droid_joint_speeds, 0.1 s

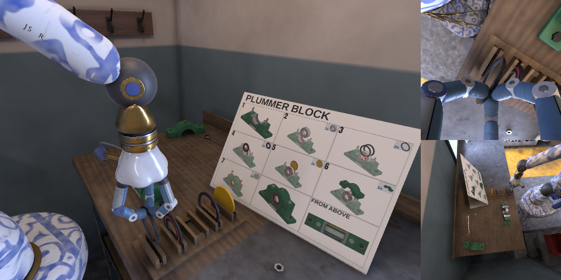R joints 13 -4 -26 134 -3 50 -19, 279 -181 963, 0 0 -100, 95 -30 0, 3, tips 0 -11 132, 7 5 131, -7 5 131. Torso joints 497. Base. Camera 51 -475 1292, 75 50 -43, 56 -83 1

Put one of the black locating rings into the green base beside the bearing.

[-0.05, -0.25, 0.12, -0.23, -0.09, 0.45, 0.25, 1.00, 0.000, 0.000, 0.000, 0.000, 0.000, 0.000, 0.000, 0.000, 0.000, 0.000, 0.000, 0.000, 0.00]
